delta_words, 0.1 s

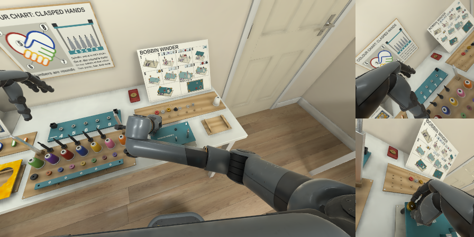R -118 579 377, 1 100 0, 25 0 97, 7, tips 11 33 122, 25 67 125, 6 46 116, -14 43 56. L -436 320 318, -1 100 0, 9 0 -100, 96, tips 17 13 122, 29 -106 123, 6 -107 125, -18 -107 121. Base. Head -5 52. Camera 645, 0 79 62, 100 0 0

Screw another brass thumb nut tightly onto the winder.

R left 5 up 1 away 1 tipaway 0 open 3t501499499i500502499m500504501r500500500 L left 1 down 1 away 1 tipaway 0 B500500500 E499500
